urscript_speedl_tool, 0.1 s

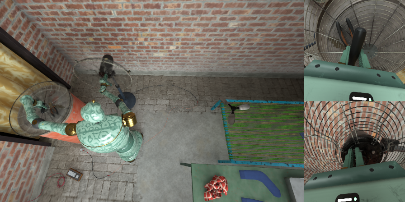R -599 1302 921, 5 -3 100, 35 94 1, 9. L -1202 1276 506, 0 100 0, -99 0 -16, 26. Base. Camera 2359, -4 91 40, 100 4 0

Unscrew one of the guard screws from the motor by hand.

speedl(in_tool([0.000, 0.000, 0.000, 0.00, -0.03, -2.09]), a=5) # right
rq_move(255) # right
speedl(in_tool([0.000, 0.000, 0.000, 0.00, 0.00, 0.00]), a=5) # left
rq_move(254) # left
set_base([0.000, 0.000, 0.00])
